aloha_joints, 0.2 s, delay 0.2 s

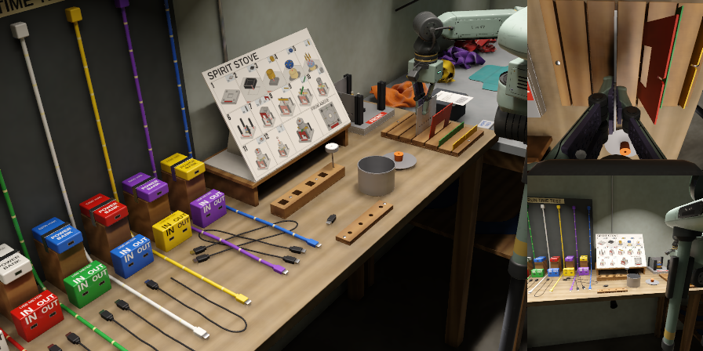R joints 78 109 -70 129 -63 93 -46, 563 -47 953, 0 0 -100, -98 -18 0, 1. Torso joints 618. Base. Camera -484 1326 1703, 70 -52 -49, -63 -78 -8
[1.359, 1.902, -1.223, 2.245, -1.102, 1.620, -0.799, 0.01, 0.618, 0.000, 0.000, 0.000]

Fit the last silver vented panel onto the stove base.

[1.291, 1.896, -1.137, 2.067, -1.073, 1.767, -1.159, 0.00, 0.618, 0.000, 0.000, 0.000]
